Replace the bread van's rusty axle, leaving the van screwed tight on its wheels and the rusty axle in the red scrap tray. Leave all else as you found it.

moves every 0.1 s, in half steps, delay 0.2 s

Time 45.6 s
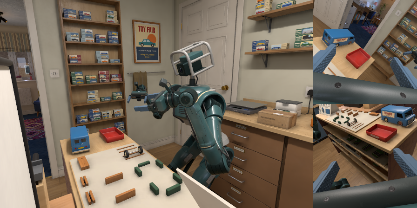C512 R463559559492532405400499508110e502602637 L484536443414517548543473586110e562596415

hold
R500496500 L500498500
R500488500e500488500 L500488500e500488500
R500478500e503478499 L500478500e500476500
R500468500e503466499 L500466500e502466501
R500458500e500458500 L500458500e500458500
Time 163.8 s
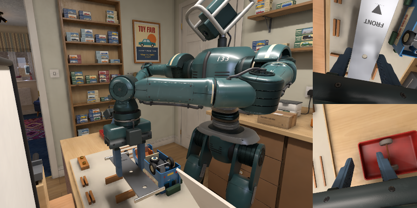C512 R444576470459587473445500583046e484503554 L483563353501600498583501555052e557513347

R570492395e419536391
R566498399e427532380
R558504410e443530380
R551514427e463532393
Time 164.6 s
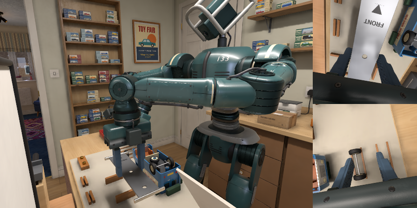C512 R471577431458586472445500583046e458517511 L483563353501600498583501555052e557513347

R502502498
hold
hold
R502520500498500500474
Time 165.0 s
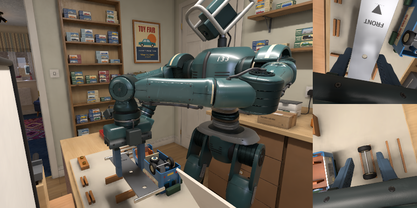C512 R473579426458586472445500583046e457520505 L483563354501600498583501555052e557513347

R504538501498500502470
R502540502
R500532500
R500530500
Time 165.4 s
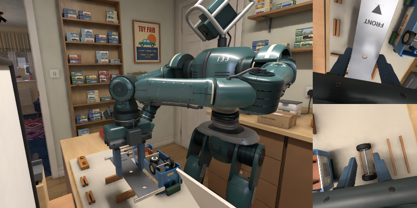C512 R474584426457586471444500583029e458522505 L483563354501600498583501555052e557513347

R502528502
R502516500
hold
R500500500
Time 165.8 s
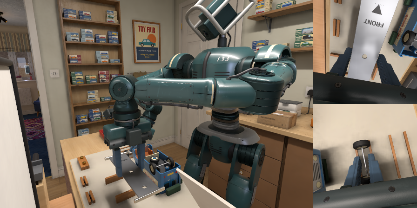C512 R474590427457586472445500583016e459525505 L483564353501600498583501555052e557513347

R500500500500500500484
hold
hold
hold
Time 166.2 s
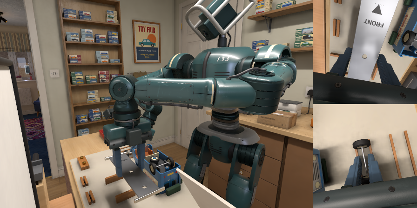C512 R474590426457586471445500583010e459526505 L483563353501600498583501555052e557513347

hold
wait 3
R500474500
R500444500
R500422500e489460504
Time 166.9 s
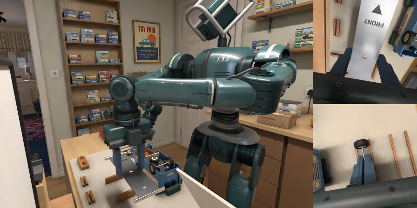C512 R474590426457586471445500583002e459526504 L483564353501600498583501555052e557513347

R502414498e490458497
R513418482e488464472
R526430459
R542456435
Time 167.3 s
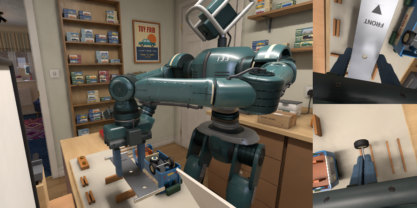C512 R474575426457586471444500583002e457519505 L483563353501600498583501555052e557513347

R552482419500500498500
R553498417500500498500
R547508426e521508398
R531522452500500500500
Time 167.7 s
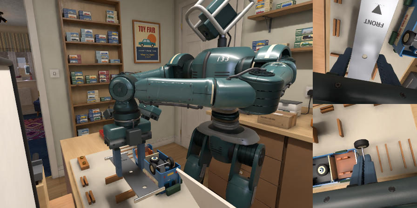C512 R482565413458586472445500583002e456517486 L483564353501600498583501555052e557513347

R515530480
R503522496
hold
R500500500
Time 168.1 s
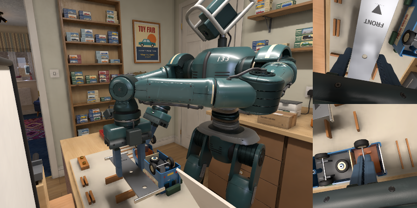C512 R489569403458586472445500583002e459519471 L483564353501600498583501555052e557513347

hold
hold
hold
R500512500
R502526500502500498500
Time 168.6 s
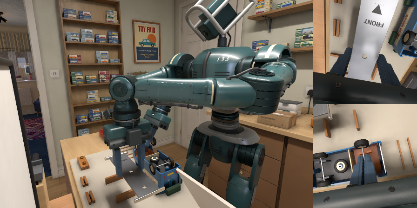C512 R490570403458586472445500583002e459520471 L483564353501600498583501555052e557513347

R502530500
R500526500
R500522500
R500516500
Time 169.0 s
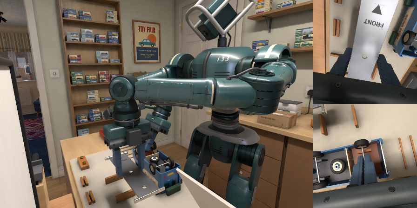C512 R490575403459587473445499583002e460522471 L483564353501600498583501555052e557513347

R500510500
hold
hold
hold
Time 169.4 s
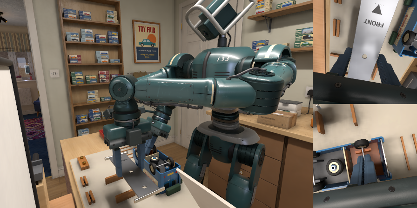C512 R490578402459587473445500583002e460524472 L483564353501600498583501555052e557513347

R500500500500500500511
hold
hold
hold
R500492500
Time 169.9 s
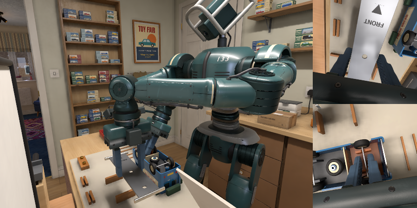C512 R490578402459587473445500583013e460524472 L483564353501600498583501555052e557513347

R500478500
R500466500500500500514
R502460502
R494460501506490501500
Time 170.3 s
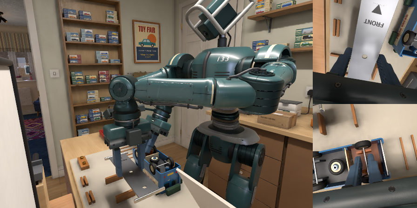C512 R490576402459587473445500583013e460523472 L483564353501600498583501555052e557513347

R480460501516474504500
R459474502528452504500
R439494503538434502500
R424508505542422500500 L504498511
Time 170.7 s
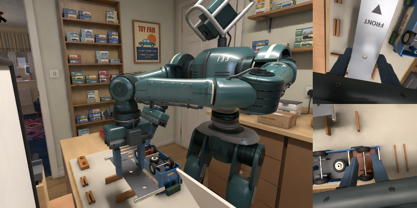C512 R488568403460588474437494578027e459518472 L483564353501600498583501555052e557513347

R420512504541416498500 L512500530
R420512504537414495500 L519500549
R420510504533414493500 L523500560
R422512505529416492500 L527498567
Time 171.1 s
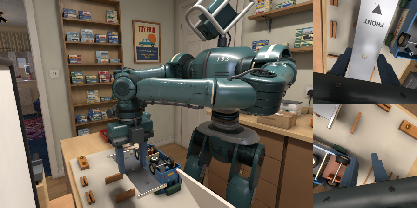C512 R470568403474595483405478521027e456510481 L485564358500600498583501555052e558513346

R422512505528414490500 L528500569
R424512505524412489500 L528500569
R425514503520412487500 L528500569
R427520503516410488500 L528500571
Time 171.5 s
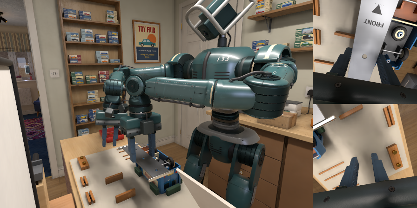C512 R453571404489599493411487456027e455508484 L490564372500600497583501555052e559514345

R435524502509408491500 L526500569
R443528504505408495500 L522504556
R451534503502408498500 L515514535
R460536500500414502500 L508518515
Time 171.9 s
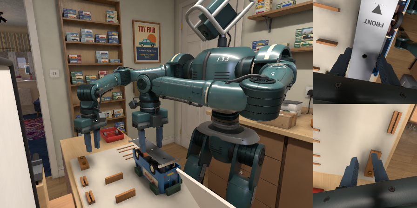C512 R438575405500600499458499409027e456509478 L496564387500600498583501555052e558516347

R468528499500432502500 L501512506502500500500
R478518501500452502500 L500502502
R490508501500476502500
hold
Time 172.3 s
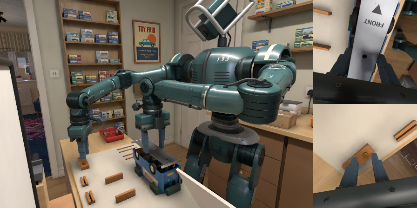C512 R430582405500600500513500401027e457513474 L498567390501600498583500555052e558518347

R500500500500500500500
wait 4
R502498500
hold
hold
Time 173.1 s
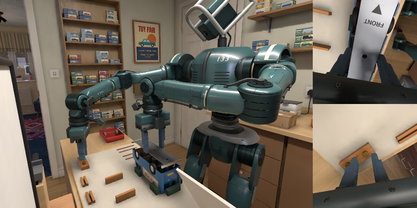C512 R429583405500600500519500402027e458514474 L498567390501600498583500555052e558518347

hold
L500500500
L500504500
L500508500
L500510500
L500508500
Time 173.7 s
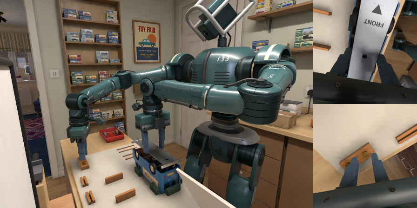C512 R429583405500600500519500402027e458513474 L498568390501600498583500555052e558518347

L502508500
L502510500
L502510500
L500508500
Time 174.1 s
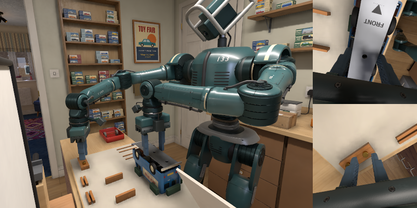C512 R429583405500600500519500402027e458513474 L498569390501600498583501555052e558519347

L500508502
L500508502
L500506500
L500506500
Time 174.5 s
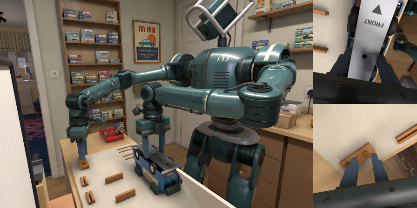C512 R429583405500600500519500402027e458513474 L498572390501600498583500555052e558521348

L500506500
L500506500
hold
L500498500
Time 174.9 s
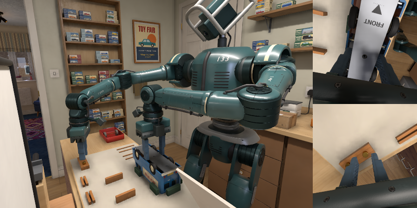C512 R429583405500600500519500402027e458513474 L498574390501600498583500555052e558521348

hold
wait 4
R500514500500500500494 L500500500500500500510
R500528498
R500532498
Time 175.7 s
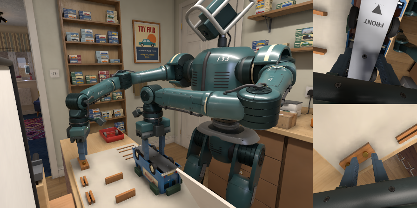C512 R429583405500600500519500402027e458513474 L498574390501600498583500555052e558521348

R498526500 L500498500
R500514500 L500486500
R500504500500500500479 L500472500
L500466500
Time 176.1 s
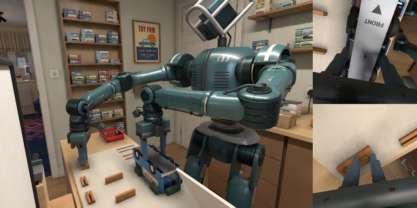C512 R429588405500600500519500402021e458516473 L498573390501600498583500555062e558521348

L500468500
L500480500
hold
hold
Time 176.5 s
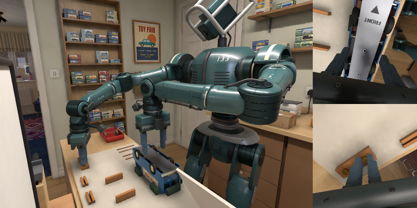C512 R429589405500600500519500402011e458517472 L498567390501600498583500555062e558518347

R500500500
R500498500 L502498498500500500538
R500488500 L510486487504500503500
R502474498 L519472468509500505500
R513454494 L535474444519500511500
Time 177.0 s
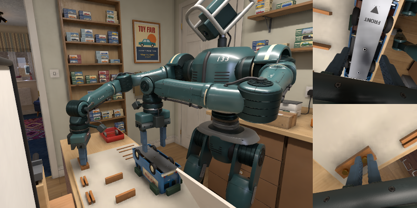C512 R429589405500600500519500402011e458517472 L498566390501600498583500555065e558518347

R526436490500498500500 L547484426526500516500
R551424481500484500500 L555490417528500518500
R577420471500470500500 L557488417530500519500
R599436462502454498500 L554486419530500519500
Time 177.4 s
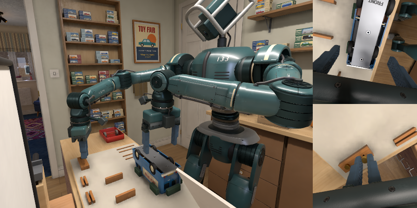C512 R432580404500600499520499402011e457512474 L505561379492599511583500555100e574518337

R612458456502440498500 L555486417528500518500
R618480455500434500500 L555488417528500518500
R620492455500434500500 L552488421528500516500
R622498453502436498500 L542488433522500513500
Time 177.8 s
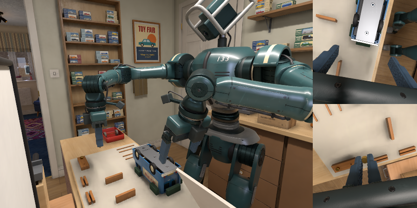C512 R452566396500600500551500414011e458506471 L517558361478592531583501555100e601521330

R622500451502436498500 L532492450517500511500
R622500453500436498500 L518496472509500505500
R618502455500436498500
R607506459500434498500
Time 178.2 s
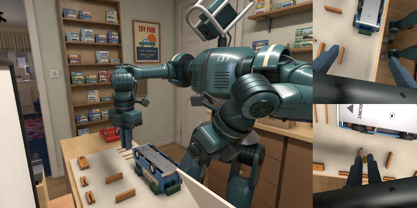C512 R475565387500600501582501443011e462506459 L526556348469584545583501555100e617521331

R592512465500436500500
R571514474498448500500
R552516479498462500500
R528510488500480498500
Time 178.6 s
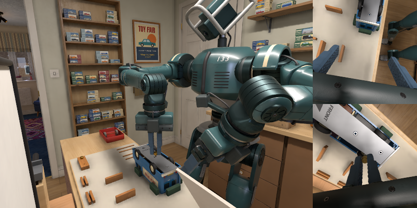C512 R502566377500600501600500495011e471507445 L527555346468582547583501555100e618520331

hold
hold
hold
hold
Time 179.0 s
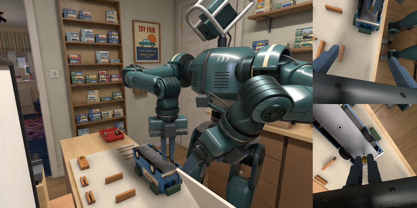C512 R509568375500600501599499513011e475508441 L527555346468582547583501555100e618520331

hold
R500504500
R498510500500500502500
R498512500
R498512500
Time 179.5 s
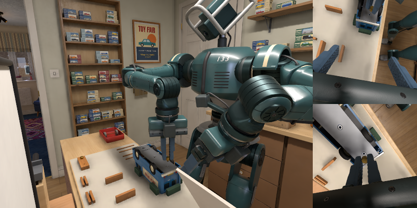C512 R509569375501600501599499512011e475508441 L527555346468582547583501555100e618520331

R498512500
R498512500498500500500
R500510500
R500510500
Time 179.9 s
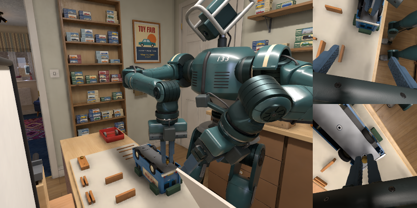C512 R509571375500600501599500512011e475509441 L527555346468582547583501555100e618520331

R500510500
R500510500
R500506500
R500504500
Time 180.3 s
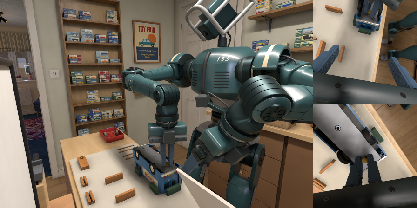C512 R509573375500600500599500513011e475510441 L527555346468582547583501555100e618520331

hold
hold
R500504500500542500500
R500504500500586500500
R500504500502604500500
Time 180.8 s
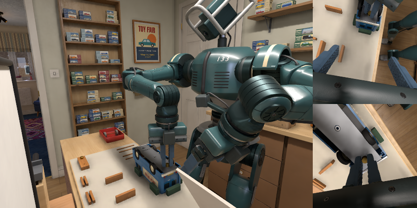C512 R509574375500600500599500513011e475511441 L527555346468582547583501555100e618520331

R500504500502604500500
R500504500500606502500
R500504500500606502500
R500504500500604500500
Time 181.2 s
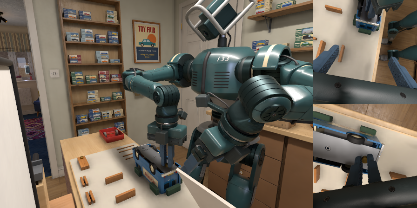C512 R509574375500600501584500446011e475511441 L527555346468582547583501555100e618520331

R500504500500604500500
R500504500500606500500
R500504500500606500500
R500504500502606500500
